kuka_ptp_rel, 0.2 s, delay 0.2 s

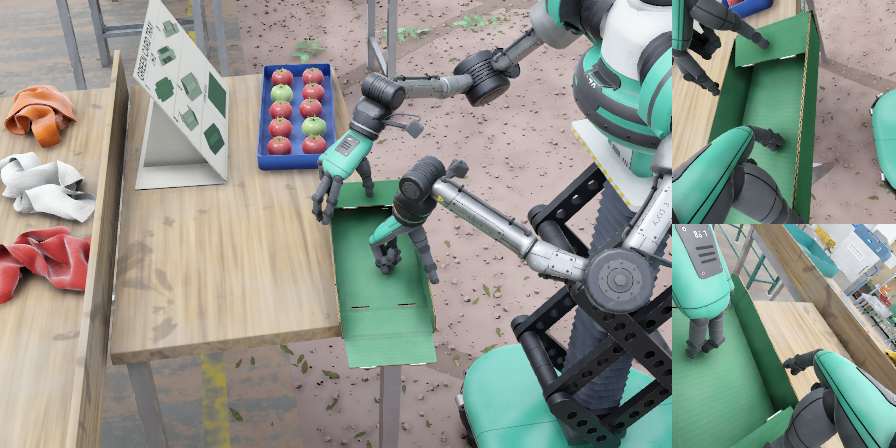R joints 36 23 -36 100 34 -74 7, 525 -65 72, 1 -1 -100, 85 53 1, 96, tips 16 -12 123, 24 107 124, 6 106 125, -10 40 66, -21 39 60. L joints 38 29 -42 101 48 -91 -12, 442 107 37, -19 30 -94, -52 78 35, 96, tips 14 11 123, 24 -106 124, 6 -105 125, -10 -40 66, -21 -39 59. Torso joints 316. Base. Camera 729 1178 1003, -11 -78 -61, -99 16 -2

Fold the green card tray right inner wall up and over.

R: PTP_REL {A1 -3.62, A2 5.51, A3 0.33, A4 2.19, A5 11.68, A6 10.50, A7 -10.65}
R: SET_index({index_x -1.4, index_y 1.2, index_z -0.5})
L: GRIP(95.9)
L: SET_thumb({thumb_x 2.2, thumb_y 0.9, thumb_z 0.3})
